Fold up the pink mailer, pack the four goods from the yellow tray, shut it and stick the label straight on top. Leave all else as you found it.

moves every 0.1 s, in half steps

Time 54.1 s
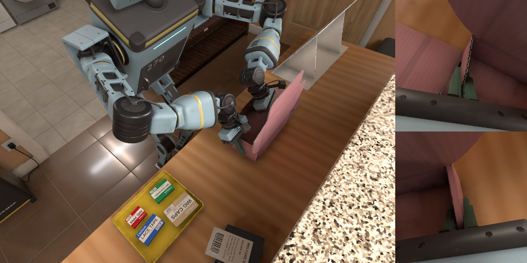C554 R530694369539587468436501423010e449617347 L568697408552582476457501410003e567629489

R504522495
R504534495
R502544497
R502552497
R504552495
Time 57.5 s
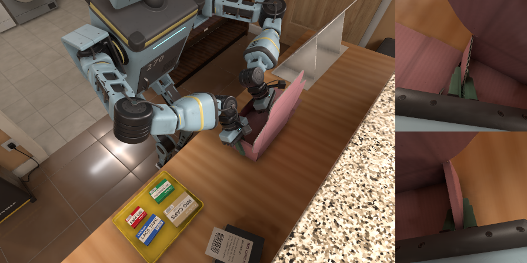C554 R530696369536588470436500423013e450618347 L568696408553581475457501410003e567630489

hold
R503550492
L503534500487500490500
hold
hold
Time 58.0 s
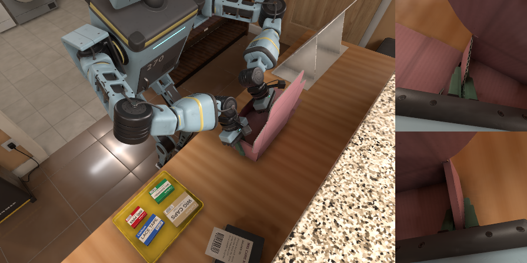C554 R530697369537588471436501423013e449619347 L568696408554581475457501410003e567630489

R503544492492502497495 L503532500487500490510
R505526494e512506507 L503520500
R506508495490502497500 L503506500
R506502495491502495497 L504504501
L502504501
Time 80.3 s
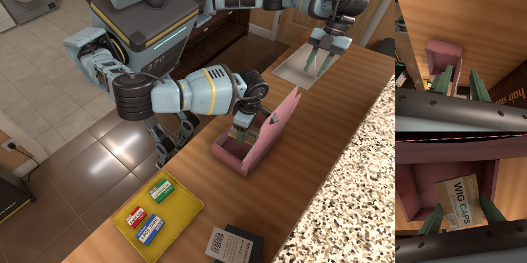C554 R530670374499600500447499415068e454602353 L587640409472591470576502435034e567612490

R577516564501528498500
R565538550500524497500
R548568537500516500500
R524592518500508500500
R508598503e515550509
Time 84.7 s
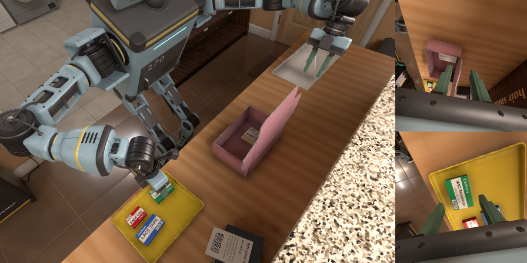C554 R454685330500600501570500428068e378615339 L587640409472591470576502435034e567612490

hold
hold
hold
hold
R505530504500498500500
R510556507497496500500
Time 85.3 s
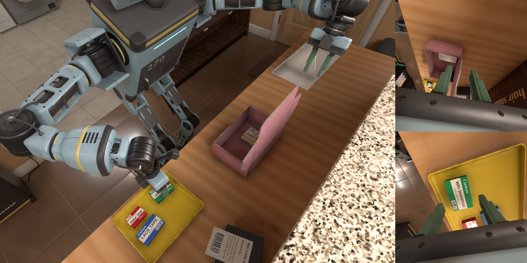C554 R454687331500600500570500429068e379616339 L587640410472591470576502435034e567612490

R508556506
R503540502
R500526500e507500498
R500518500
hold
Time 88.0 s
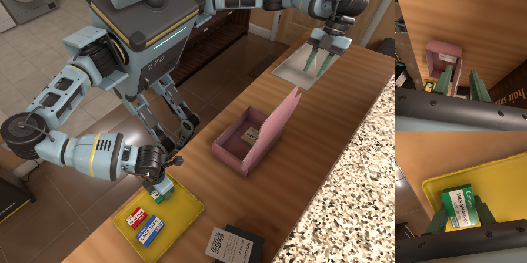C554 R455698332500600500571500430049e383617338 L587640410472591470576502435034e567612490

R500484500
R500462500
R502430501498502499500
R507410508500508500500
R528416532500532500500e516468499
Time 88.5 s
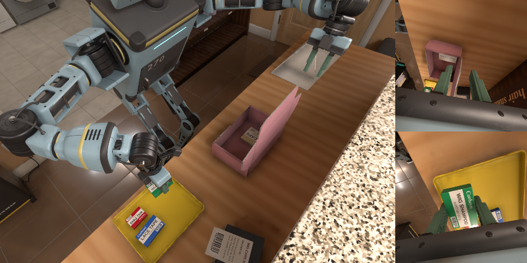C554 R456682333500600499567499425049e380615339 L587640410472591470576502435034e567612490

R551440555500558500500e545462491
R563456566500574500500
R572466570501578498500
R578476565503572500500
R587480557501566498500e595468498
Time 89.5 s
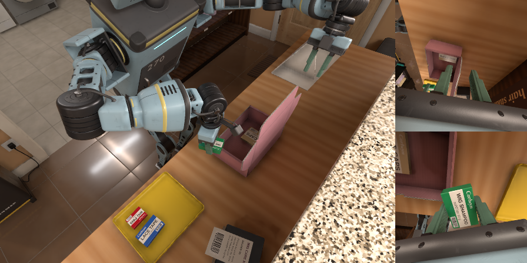C554 R499670360499600500466499406049e426601340 L587640410472591470576502435034e567612490

R602500528501538498500
R600504527501536498500e597502542
R596516526498534499500e593508546
R578540520498528499500e578524540
R553570513498520499500e553540526
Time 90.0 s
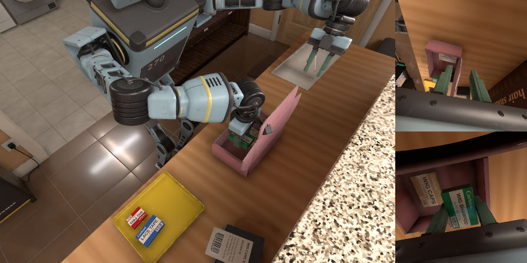C554 R525674368499600500437499422049e452603351 L587641410472591470576502435034e567612490

R528592504e535552514
R507598498e518554503
R498576496501500498500e506536499
R496550499e506528499
R498524499e503514500
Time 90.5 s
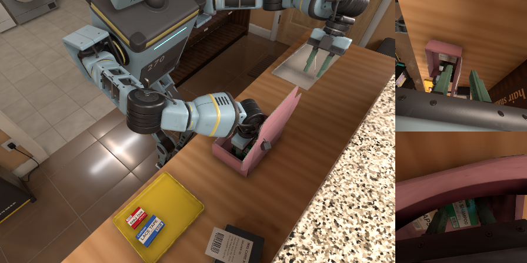C554 R529696368500600500434500425049e457615353 L587640410472591470576502435034e567612490

R498518499498500499513
hold
R500502500500500500500
hold
hold
hold
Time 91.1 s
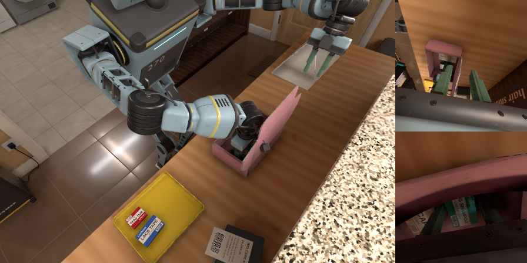C554 R529698368500600500434500425062e457616353 L587640410472591470576502435034e567612490

R500454500
R500410500
R496394499500504500500e481440495
R482404497502508501500e475444493
R451428488500520500500e450452477
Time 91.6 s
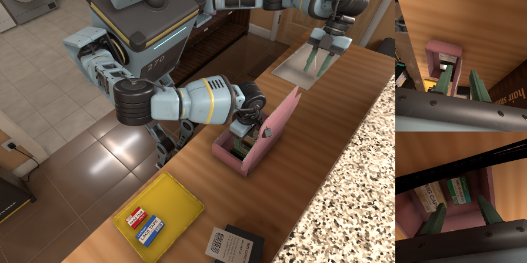C554 R526675368500600500430500428062e453605352 L587640410472591470576502435034e567612490

R420460479500534500497e425464463
R402484473502542501500e410474459
R399496470502544501496
R401500472500544500500
R402504470502544501500
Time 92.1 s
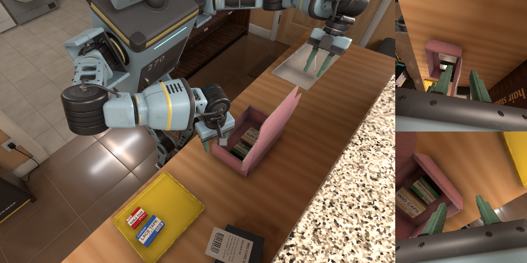C554 R499672360501600499408500461057e429598341 L587640410472591470576502435034e567612490

R400506466502544501500e405496480
R402508460499542502500
R406510455500542500500
R411512449502540501497
R414514444502538501500
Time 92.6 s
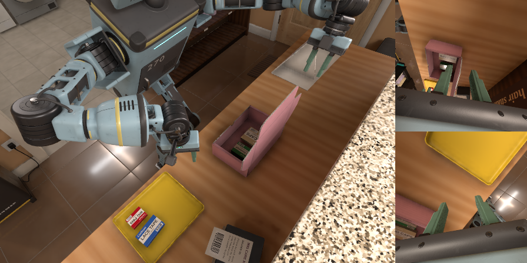C554 R474674348500600500400500500054e402601337 L587640410472591470576502435034e567612490

R416516438499538502500e408542502
R420520433499536502500e417544507
R424522429500534500500e425534513
R430520426500534500500e436528514
R432522425500532500500e445526516
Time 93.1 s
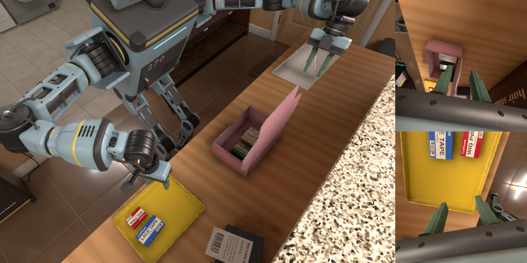C554 R453679329500600500406500533054e379611340 L587640410472591470576502435034e567612490

R432522425499532502500e451526515
R432522425499532502500e459528514
R430520424500532500500
R435520430500530500500
R460512457500520500500
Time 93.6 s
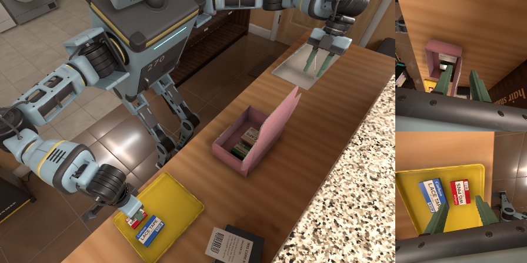C554 R437685310500600500418500557054e368618344 L587640410472591470576502435034e567612490

R488504486
hold
R502500501
hold
hold
R502524504499504502500
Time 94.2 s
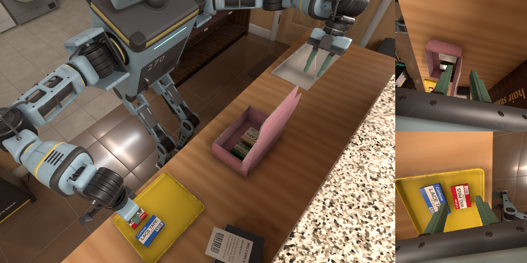C554 R435685308500600500420500560054e367618344 L587640410472591470576502435034e567612490

R502548507499510502500
R501548506
R500536500
R498526499
R499520502
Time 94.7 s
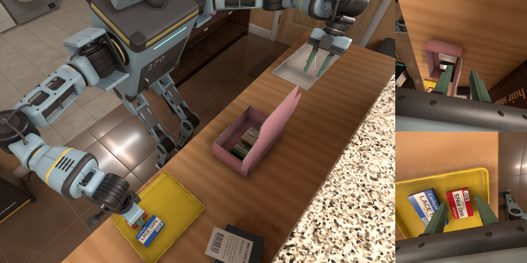C554 R435695309499600500423500563054e369619343 L587640410472591470576502435034e567612490

hold
R500502500
hold
R500500500500500500496
hold
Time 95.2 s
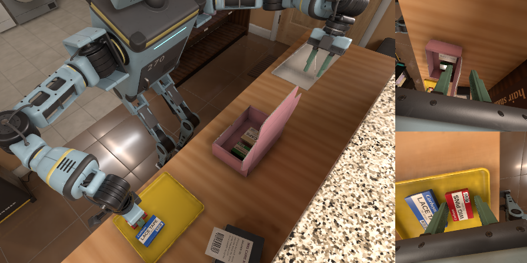C554 R435697309500600500423500563052e369620343 L587640410472591470576502435034e567612490

R500500500500500500496
R500500500500500500496
R500500500500500500496
R500500500500500500496
R500500500500500500496
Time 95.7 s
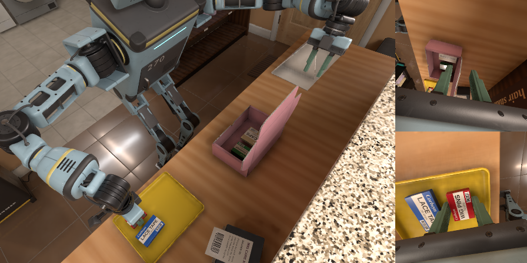C554 R435697309500600500423500563042e369620343 L587640410472591470576502435034e567612490

R500500500500500500496
hold
R500500500500500500496
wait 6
R500482500
R500462500
R503432502
R510412510501496498500
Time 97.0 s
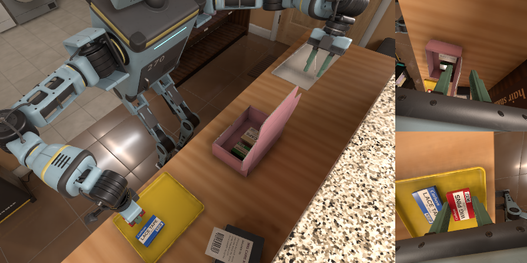C554 R435689310500600499423500563041e368619344 L587640410472591470576502435034e567612490

R532426534501482498500
R553454559500468500500e523478490 Le501500498
R567470574499460502500
R570478576500458500500
R568486575502458501500
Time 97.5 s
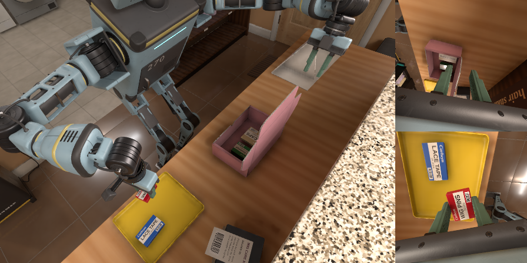C554 R449676325500600499408500539041e373614341 L587641410472591470576502435034e567612490

R571486575502458501500e557476481
R573486576501458498500e568468484
R575486573501460498500
R578488570500462500500
R581490565500462500500
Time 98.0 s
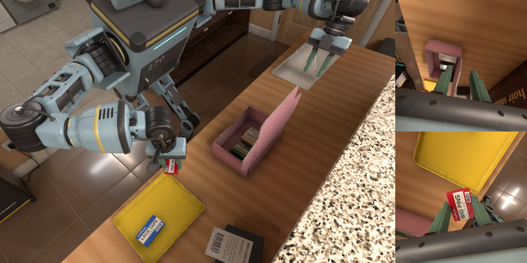C554 R469672345500600499400500501041e393607337 L587640410472591470576502435034e567612490

R584492562500464500500
R585492557501466498500e596478503
R589494555501466498500e597480509
R589496551500468500500e600490514
R592498548500470500500e598494520
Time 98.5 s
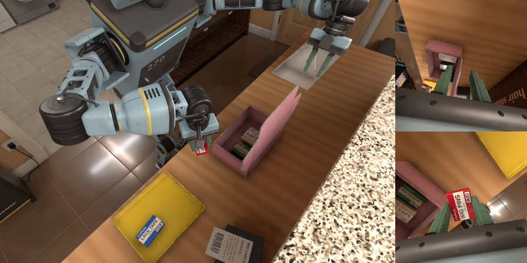C554 R492670361499600499405499468041e420602338 L587641410472591470576502435034e567612490

R595498548500470500500e596496526
R594498542500472500500e592502531
R594498542501472498500e590504537
R594500542500472497500
R595502540498474499500
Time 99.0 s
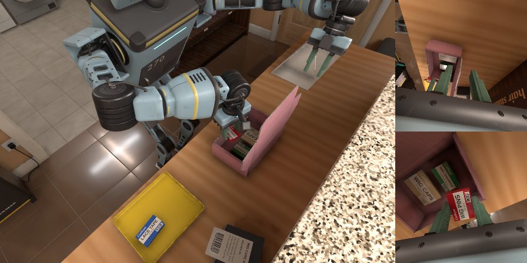C554 R518670373500600500418500443041e446603348 L587640410472591470576502435034e567612490

R595504540500474500500
R592510541500472500500
R580530534498476499500e569526558
R563552526498482499500e557534551
R537576514498490499500e534544531
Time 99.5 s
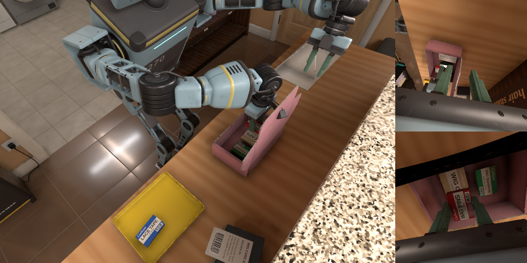C554 R541676383499600500432499426041e468610363 L587640410472591470576502435034e567612490

R513592503e516550512
R501574496
R497550498
R498526499
R500518500500500500513
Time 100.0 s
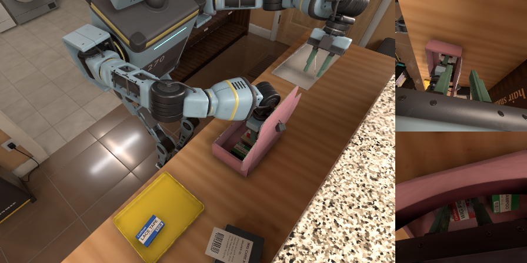C554 R543694384500600499434499425041e470620365 L587640410472591470576502435034e567612490

hold
hold
R498500499
hold
hold
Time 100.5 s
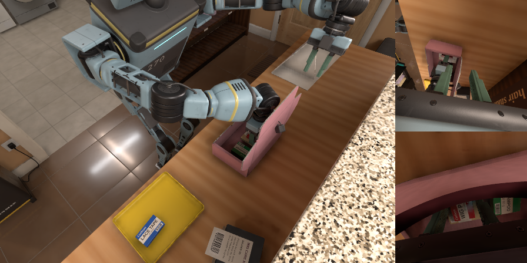C554 R543695384500600499434499425054e470620365 L587640410472591470576502435034e567612490

hold
R500452500
R497406500e490446493
R483394489501506498500e476438479
R464418475500516500503e460446467
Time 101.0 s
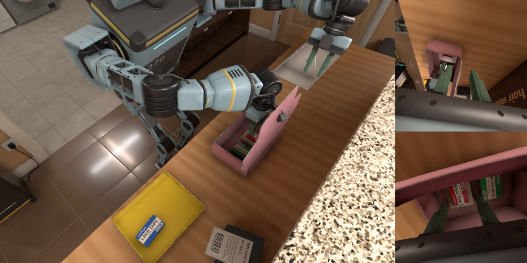C554 R540677382500600500431500428055e467611363 L587640410472591470576502435034e567612490

R440446454500526500500e442458448
R419474441502532501503e422474437
R412490435502536501500e412480437
R410502433500538500500
R410504433500538500500
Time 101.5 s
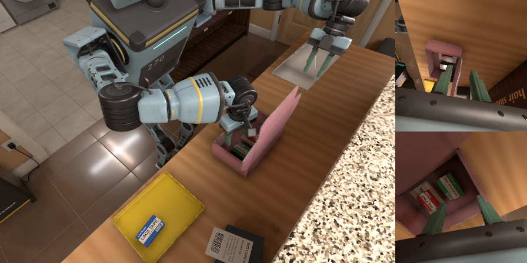C554 R520672367500600499413500450060e447604347 L587641410472591470576502435034e567612490

R410502433500538500504
R411502432502538501500e407498464
R410504431502538501500e406496471
R414508431500536500500e409500478
R414510429499536502503
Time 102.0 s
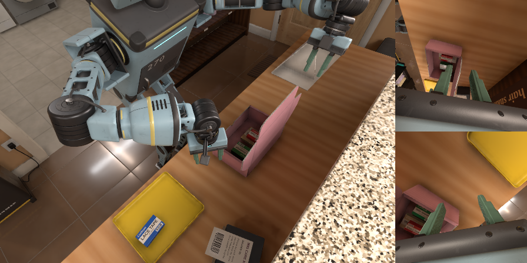C554 R494673347501600500401501487067e420604338 L587641410472591470576502435034e567612490

R415512427500536503500
R419512425500536500500
R420516423500536500500e424514497
R421518422500536500500e429514501
R425518420500536500500e438518502
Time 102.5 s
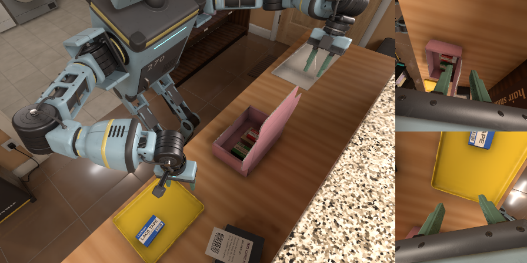C554 R474676328500600500402500518067e398608336 L587640410472591470576502435034e567612490

R425522417499536502500e446520504
R427524418499536502500e452518506
R428522420500536500500e457516507
R428520420500536500500e461514508
R430520426500532500500e472510506
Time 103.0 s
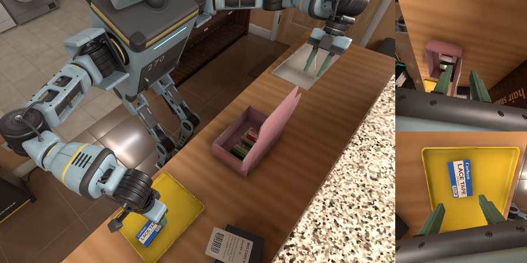C554 R454682305500600500414500550067e385613338 L587640410472591470576502435034e567612490

R457514454499520502500e485506503
R487504485
hold
hold
hold
hold
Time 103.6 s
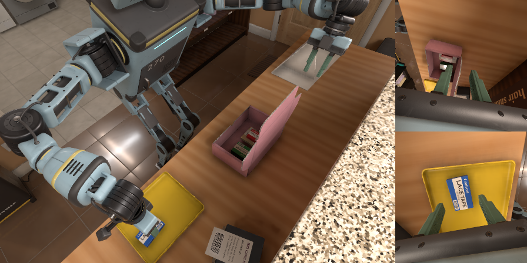C554 R448684299500600500418500558067e383614338 L587640410472591470576502435034e567612490

R503524500
R503548500500502500500
R501550498
R501538498
R500526500
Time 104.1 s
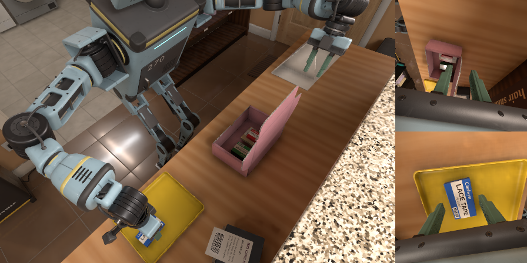C554 R449694299500600500419500559067e385617337 L587640409472591470576502435034e567612490

R500518500
R500508500
hold
R500500500500500500496
hold
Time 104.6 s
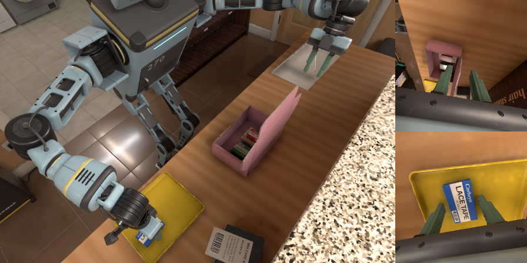C554 R449696299500600500419500559063e386617337 L587640410472591470576502435034e567612490

R500500500500500500496
hold
R500500500500500500496
hold
R500500500500500500496
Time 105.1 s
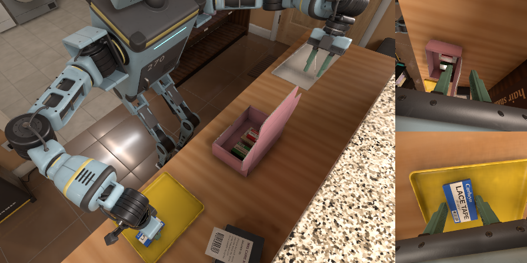C554 R449696299500600500419500558055e386617337 L587640410472591470576502435034e567612490

hold
R500500500500500500496
hold
R500500500500500500496
hold
R500500500500500500496
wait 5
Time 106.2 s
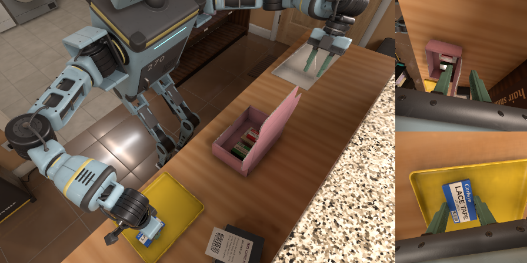C554 R449696299500600500419500558049e386617337 L587640410472591470576502435034e567612490

R500482500
R500460503
R504430505500498500500
R511412511500494500500e491472505 Le500502500
R535426537500480500500e503470502
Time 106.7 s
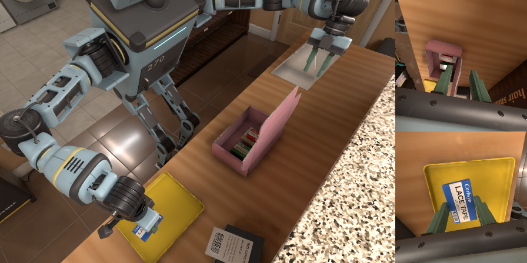C554 R450682300500600499418500557049e383614338 L587640410472591470576502435034e567612490

R557454564500466500500e520478497
R570474576502458501500e535482494
R573482579502456501500e543484493
R575484580500456500500e545484494
R573486582501456498500e552484495
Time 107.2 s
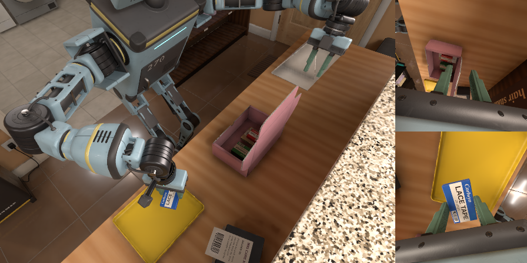C554 R470674323500600499402500518049e393608337 L587640410472591470576502435034e567612490

R575486580501458498500e558482497
R579486578500458500500e571480499
R580490574500456500500
R582490571500456500500
R583492569502458501500
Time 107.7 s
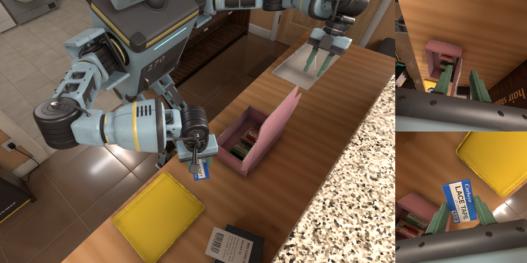C554 R491671343500600499403499477049e413604337 L587640410472591470576502435034e567612490

R586496566502458501500e591488517
R590498564501456498500
R591498559498458499500
R592500558500458500500
R593504556500458500500e592506541
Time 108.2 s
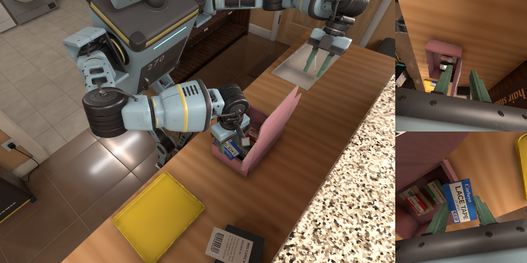C554 R516670360499600500420499440049e439604343 L587641410472591470576502435034e567612490

R585518553501460498500e586510543
R576536546498466499500
R548566527498480499500
R517590508
R500578497
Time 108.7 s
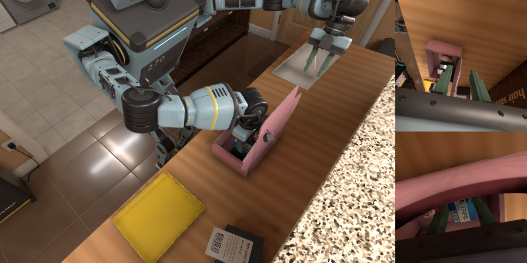C554 R529686368499600500433499425049e455612352 L587640410472591470576502435034e567612490

R497550498
R498528499
R500516500500500500513
R500508500
hold
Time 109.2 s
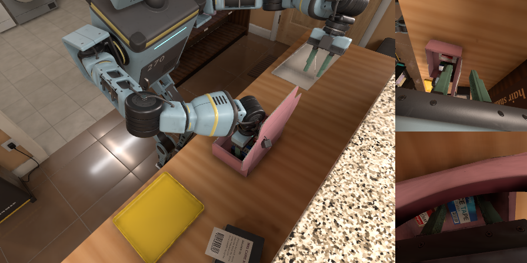C554 R529692368500600500433500425062e456617352 L587640410472591470576502435034e567612490

hold
hold
hold
R500456500e497470500
R498414499500498500497e487448497
R492400494501492496500e473446489
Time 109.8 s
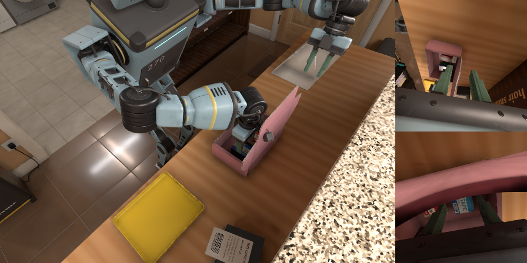C554 R528680368501600499434500424059e455611351 L587640410472591470576502435034e567612490

R483408487500482490495e455456476
R468420470500466480500e424464462
R452434458502452474493
R443440449502444468500
R445442447502440464494
